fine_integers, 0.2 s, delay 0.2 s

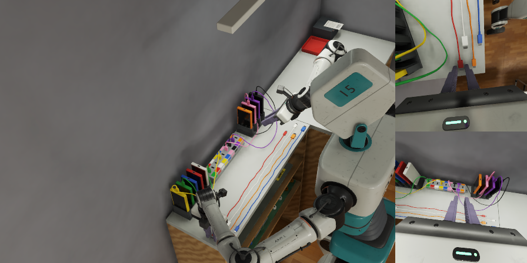R 441 -98 243, 64 -1 -77, 0 -100 1, 20. L 439 351 13, 0 -1 -100, -100 0 0, 24. Base. Camera -141 1035 1544, 44 -53 -72, -83 -55 -11
44093,-9808,24254,29470,-13,10654,1984,43876,35100,1340,22218,-22142,43,2387,0,0,0

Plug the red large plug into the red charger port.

44095,-9807,24260,29470,-15,10655,1984,43868,35094,1350,22207,-22146,42,0,-2,4,2
